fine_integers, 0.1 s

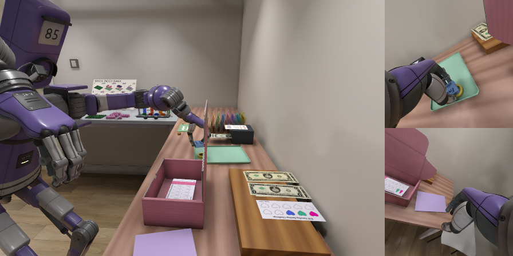R 556 -225 1000, 0 0 -100, 100 0 0, 30, tips 15 25 124, 21 69 125, 4 69 125, -12 70 122. L 609 347 851, 0 0 -100, -87 -49 0, 31, tips 16 -25 125, 21 -71 125, 4 -70 125, -13 -69 122. Base. Camera 876 -445 1170, -33 90 -29, 94 35 0
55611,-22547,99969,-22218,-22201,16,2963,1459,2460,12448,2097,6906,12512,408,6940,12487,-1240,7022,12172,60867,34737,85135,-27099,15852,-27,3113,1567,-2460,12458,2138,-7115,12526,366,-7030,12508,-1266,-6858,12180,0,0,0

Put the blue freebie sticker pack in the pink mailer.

55619,-22539,100015,-22217,-22207,-2,2980,1468,2427,12454,2094,6913,12510,411,6952,12488,-1245,7050,12177,60536,29605,86735,-26819,16323,-28,1635,1642,-3907,12131,2118,-6357,12361,379,-6730,12412,-1243,-6591,12112,-7,21,1
